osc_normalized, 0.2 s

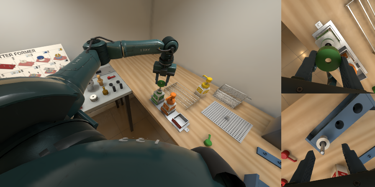R 297 -464 167, 1 0 -100, 66 75 1, 54. L 522 180 176, -1 0 -100, 29 -96 0, 45. Base. Camera 95 44 538, 57 38 -73, 55 -83 0

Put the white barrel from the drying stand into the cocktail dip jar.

[-0.025, -0.076, -0.001, 0.008, 0.000, -0.006, 0.02, 0.000, 0.000, 0.000, 0.000, 0.000, 0.000, 0.24, 0.000, 0.000, 0.000]
